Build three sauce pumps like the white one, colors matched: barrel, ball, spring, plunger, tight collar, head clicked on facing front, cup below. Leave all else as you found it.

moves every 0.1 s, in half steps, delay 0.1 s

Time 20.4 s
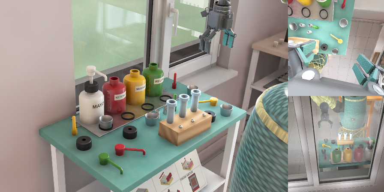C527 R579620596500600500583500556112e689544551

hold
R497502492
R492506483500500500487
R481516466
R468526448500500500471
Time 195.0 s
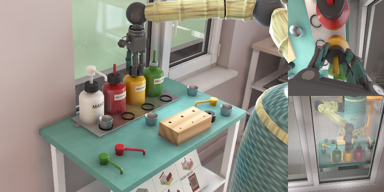C527 R499648600500600500468500595048e617575576

R500500500498604500500
R500500498498604500500e492474485
R500500498498604500500
R500500498498604500500e492476485
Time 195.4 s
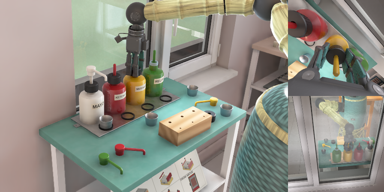C527 R499648600500600500543500590048e615569573

R500500498498604502500
R500500500500500500500e500500500
hold
hold
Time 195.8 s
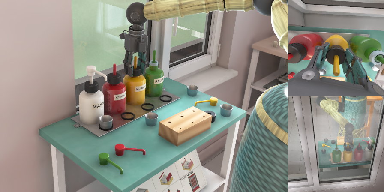C527 R499648600500600501580500560049e614565570

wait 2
R500500500500494500490
R500500500500496500500
R500500500500500500500
R500500500500510502500
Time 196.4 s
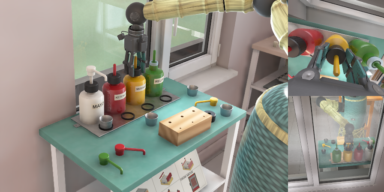C527 R499648600500600500575500566049e614566571

R500500500500522502500
R500500500500532500500
R500500500500540500500e495492495
R500500500500546500500
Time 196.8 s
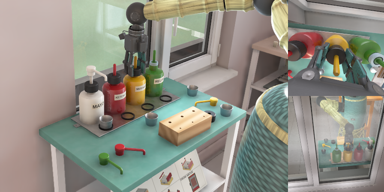C527 R499648600500600500583500556048e613564570

R500500500500546500500
R500500500500532500500
hold
hold
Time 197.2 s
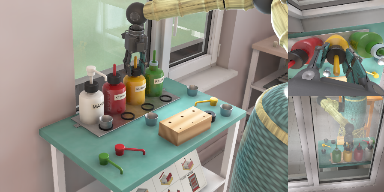C527 R499648600500600500593500538049e613563569

R500500500500510500516
R500500500500502500500
R498500500500462500500e505514509
R498498498500416500500
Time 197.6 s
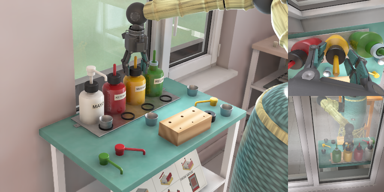C527 R499648600500600500591500540065e613563569

R500500500500396500500e513534522
R500498500500400500500
R500488500500434500500
R500474498500474500500
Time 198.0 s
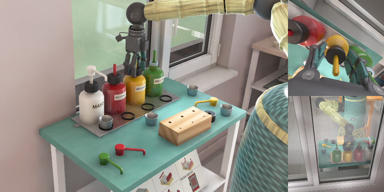C527 R499648601500600500543500590065e615569573

R505466495500494500500e510492499
R515464492500494500500e520488499
R538466483500486500500e542482500
R561466471500478500500e567478503
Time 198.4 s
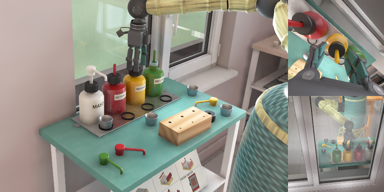C527 R502641599500600500535500594065e617567572

R577476461500470500500e584482506
R585488460500466500503e592488507
R589506457500464498503e594500507
R589518457500464498500e592508507
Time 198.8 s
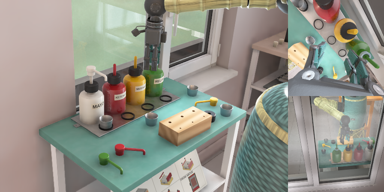C527 R518637592499600501513499599068e635563573

R589530457498466498500e590514508
R589536457498466498500e590518508
R589542457498466498500e586524506
R587546458498466498500e583530504
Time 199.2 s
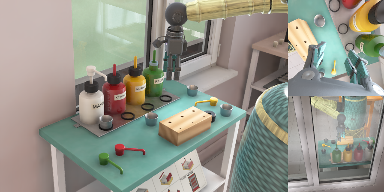C527 R537644583499600501487499599068e654566575

R585552458498466498500e581534503
R583554460500466498500e577536501
R581556460500468500500e577538499
R579558461500470500500e572536496
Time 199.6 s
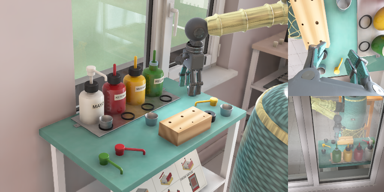C527 R556655574500600501463499593068e672572576

R574556463498470498500e566538497
R564550469498472498500e558538496
R547538477500480498500e544528496
R532524483500488498500
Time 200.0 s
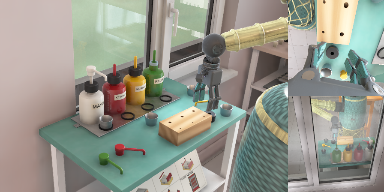C527 R571666567500600500444500583068e687581575

R515510492
hold
R498498500500500500500
hold
hold
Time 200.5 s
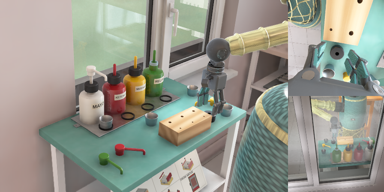C527 R574669566500600500441500581068e691583574

hold
R503504506500500500497
R506510513
R506524515
R504536514
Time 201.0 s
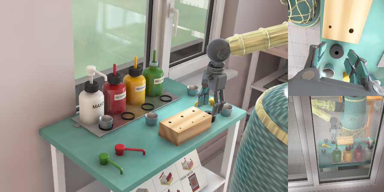C527 R575670568500600500441500581065e691584574

R503540508
R500536502
R500526498e497514506
R500516498
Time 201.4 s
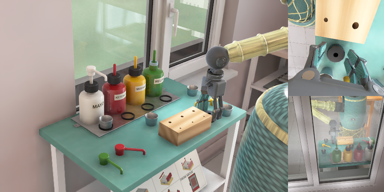C527 R575678569500600500441500581065e691586576

R500508500
hold
hold
R500500498500500500478
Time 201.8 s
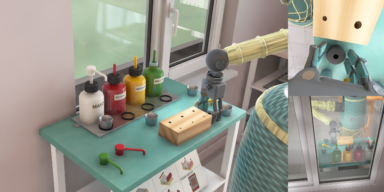C527 R575680569500600500441500581065e690588576

hold
hold
hold
R500496500
R500486500500500500493
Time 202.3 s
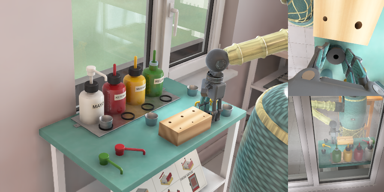C527 R575680569500600500441500581048e690588576

R496470501500500500504
R485446510500494500500
R473426522500488500500e487474496
R460414532500484500500e476472499
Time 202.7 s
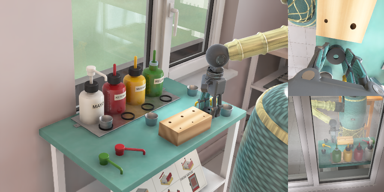C527 R574674570500600500440500580048e690585575

R453414539502480500500e464468501
R448416544502478500500e458468502
R444418546500476500500
R440422549500474500500
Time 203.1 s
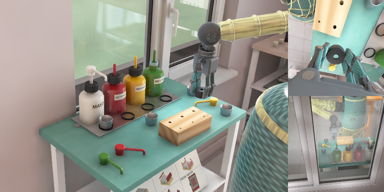C527 R565655578500600500429500571048e684578575

R437426551502474500500
R433430554502474500500e434476505
R431434558502472500500e430486508
R428444561502470500500e426490508
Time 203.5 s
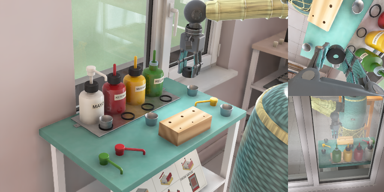C527 R551639589500600500417500556048e671572576

R426450563502468502500e420492507
R422458563502466502500e414496508
R420468566502466500500e410502507
R420482566502468500500e408508505
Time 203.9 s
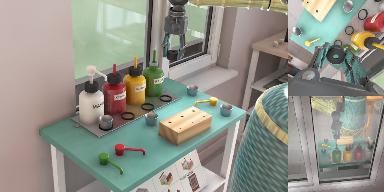C527 R535628602500600499406500534048e653570577

R428496561502470500500e414514504
R446502544502478502500e438514503
R467504527502486502500
R486504512
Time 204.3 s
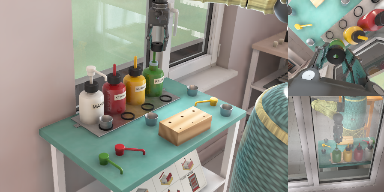C527 R521625615500600499401501514048e635573578

hold
R500500500
hold
R500500502
R501504510
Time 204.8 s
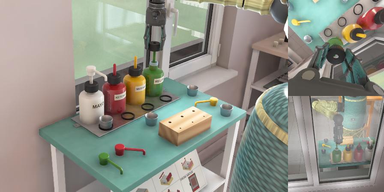C527 R519626616500600500401500511048e633573578

R502510518
R503522522
R502534518
R501538510
